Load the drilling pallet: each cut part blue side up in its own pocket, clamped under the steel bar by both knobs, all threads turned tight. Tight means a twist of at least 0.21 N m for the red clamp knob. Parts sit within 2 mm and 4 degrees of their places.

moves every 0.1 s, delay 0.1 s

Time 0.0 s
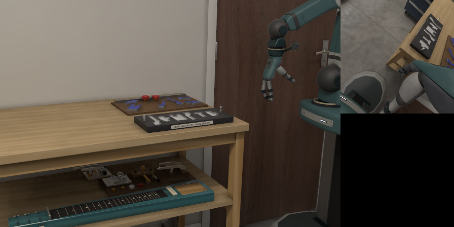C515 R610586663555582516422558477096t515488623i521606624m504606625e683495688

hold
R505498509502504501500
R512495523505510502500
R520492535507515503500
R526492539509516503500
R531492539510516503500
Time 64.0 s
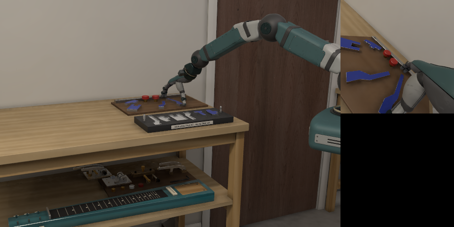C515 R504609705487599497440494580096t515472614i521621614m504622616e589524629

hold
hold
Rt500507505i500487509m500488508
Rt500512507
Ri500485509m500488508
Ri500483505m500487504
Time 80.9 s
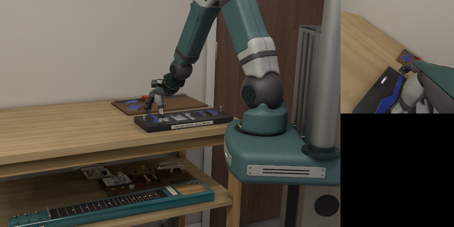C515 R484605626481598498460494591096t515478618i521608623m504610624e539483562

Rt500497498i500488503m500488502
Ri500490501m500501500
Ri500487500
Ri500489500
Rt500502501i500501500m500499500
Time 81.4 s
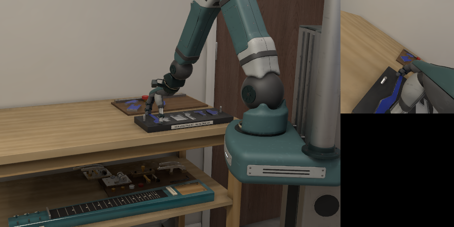C515 R484605627481598498460494591096t515474616i521590625m504609624e539483562

R500500500t500507503i500502501m500496501
hold
Rt500505502
hold
hold
hold
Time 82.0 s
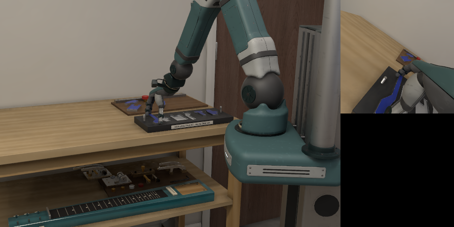C515 R484605627481598498460494591096t516477617i521592626m504608625e539483562

R499500500500501501500
R499500499
R498500498500501501500
R498501498500501501500
R498501498500501501500
R499501498500501501500t502500501m500497501
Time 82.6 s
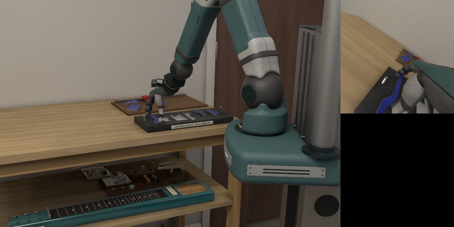C515 R484604626479598498461494592096t515478617i521592626m504609625e539483561

Rt500500501m500499500
Rt500498499i500501500m500500499
Rt498497497i500504500m500502498
Rt500496496i500505500m500503498
Rt500500499
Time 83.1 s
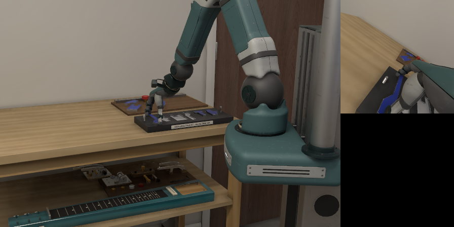C515 R484605625479598498462494592096t515475615i521596626m503612623e539483561

Rt500504502
Rt500504503i500514495m500506496
Rt500502502i500519491
Rt500498500i500518492
Rt500499499
Rt500499499i500504498
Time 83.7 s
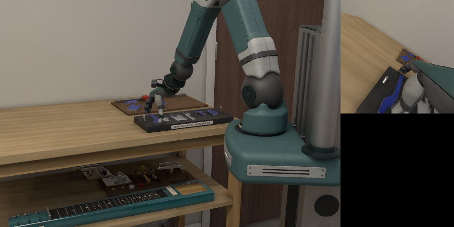C515 R484605625479598498462494592096t515478618i521615619m503618619e539483561

Rt500499499m501500500
R500499500
R500498500
hold
hold
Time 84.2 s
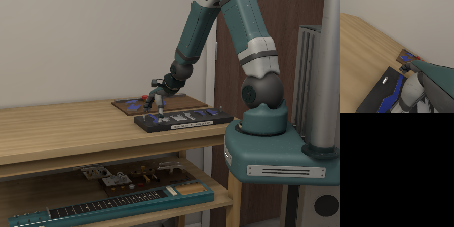C515 R484604625479598498462494592096t515477617i521617617m504619618e539483561

hold
R500491500
R500481500
R500470500
R500466500
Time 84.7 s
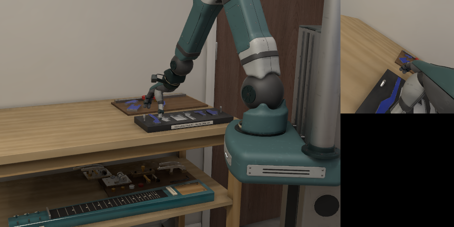C515 R484597625479598498462494592096t515477617i521617617m504619618e543481556

R500476500
hold
hold
hold
hold
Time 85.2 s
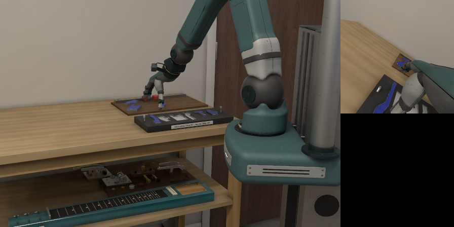C515 R484591625479598498462494592096t515477617i521617617m504619618e546479552

Rt500500501i499499501m500492501
Rt500504503i497495503m500464500
Rt502508505i496491505m501436480
Rt502511505i496490505m502436459
Rt501508504i497492504m501461461
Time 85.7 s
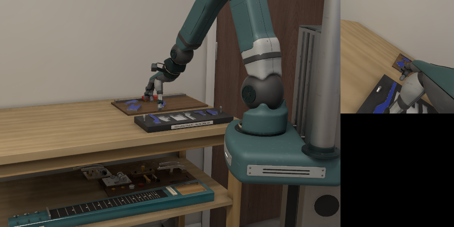C515 R484591625479598498462494592086t516483621i518610622m505558602e546479552

Rt499505502i498496502m501486474
hold
Rm500499495
R500499503500501501500t499510502i499494502
R501500516501506504500t500516502i500488502
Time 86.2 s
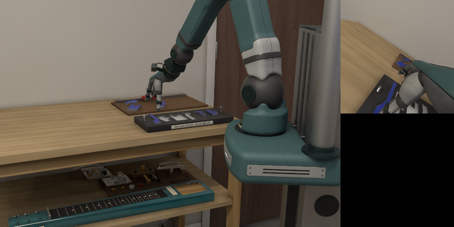C515 R483591626478598498462494592070t515489623i515605624m506544575e546479553

R503500531501511508500t500515501
R504501541501514511500t500504500i500489500
R505500544502515512500t500502499i500497499
R506500545503515512500t500501500i500497500
R507501546504515513500t500506500i500499500m500500499
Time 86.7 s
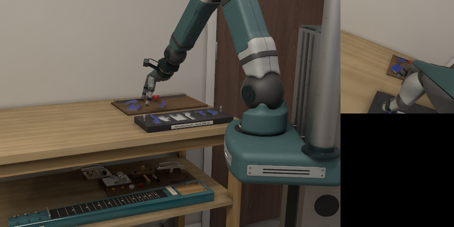C515 R475591644461592498485496599049t515503624i515591625m506544575e539484564

R509502547505515513500t500501500
R510501548505514513500
R511502550506513512500
R511506549507513512500
R510514540506510510500
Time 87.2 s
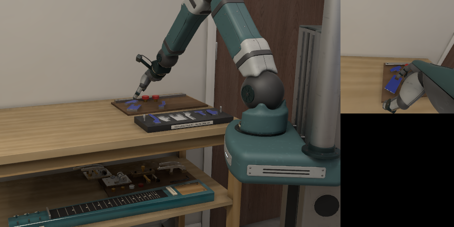C515 R465592668441581507510500599047t516504624i515590626m506544574e532495578

R508519528505507507500
R505514515503504504500
R503505505
hold
hold
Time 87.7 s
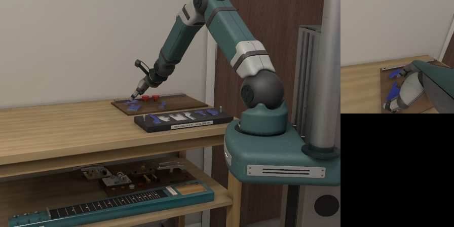C515 R463597676435576511517500599048t515504624i515590626m506544574e529502585

hold
hold
R500509499
R500518499
R500522500
R500518500
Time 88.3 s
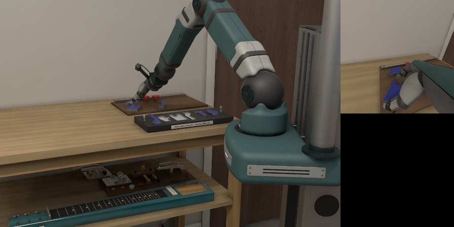C515 R463603676435576511517500599048t515504624i515590626m506544574e528504587

R501514499
R501510499
R501506500
R500502500
hold
